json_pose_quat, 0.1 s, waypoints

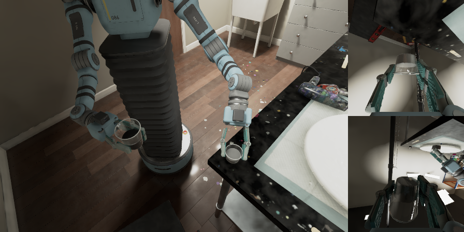R 602 112 232, 45 90 0, -89 44 -12, 54. L 571 413 118, 81 -12 -58, 15 99 0, 51. Camera 874 298 637, -66 -13 -74, -8 99 -11
{"right": {"position": [0.602, 0.112, 0.232], "rotation": [0.624, -0.407, 0.577, 0.336], "gripper": 0.054}, "left": {"position": [0.571, 0.413, 0.118], "rotation": [0.459, 0.069, 0.885, -0.034], "gripper": 0.051}}

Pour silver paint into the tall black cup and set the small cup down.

{"right": {"position": [0.602, 0.110, 0.232], "rotation": [0.623, -0.409, 0.577, 0.335], "gripper": 0.052}, "left": {"position": [0.575, 0.379, 0.160], "rotation": [0.457, 0.141, 0.875, -0.075], "gripper": 0.049}}
